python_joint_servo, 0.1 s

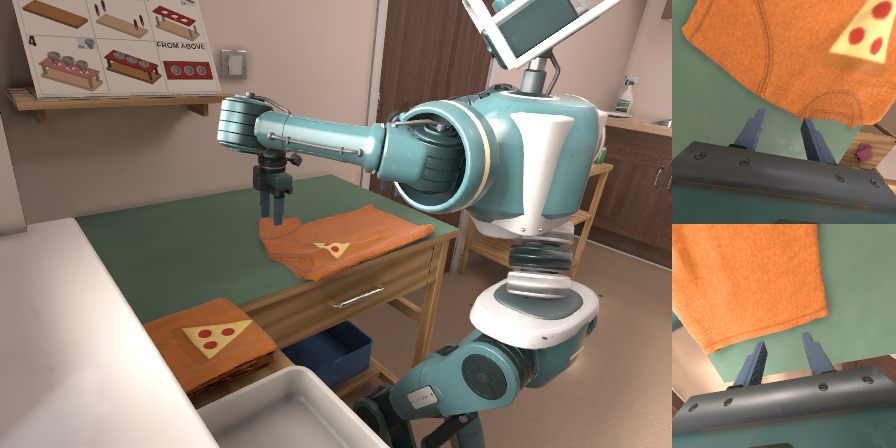R joints 99 37 -111 92 97 -75 -38, 498 -186 91, 0 0 -100, 100 0 0, 50. L joints 98 46 -110 93 95 -76 -45, 497 249 90, 0 1 -100, -100 1 0, 50. Torso joints 351. Base. Camera -373 796 516, 69 -61 -39, -64 -77 7
right.servo_j([1.721, 0.652, -1.934, 1.601, 1.688, -1.301, -0.658])
right.gripper.move(0.050)
left.servo_j([1.715, 0.802, -1.925, 1.617, 1.656, -1.325, -0.792])
left.gripper.move(0.050)
torso.move(0.351)
base.move(0.000, 0.000, 0.000)

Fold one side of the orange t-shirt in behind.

right.servo_j([1.681, 0.647, -1.942, 1.594, 1.658, -1.265, -0.652])
left.servo_j([1.673, 0.795, -1.933, 1.612, 1.626, -1.287, -0.781])
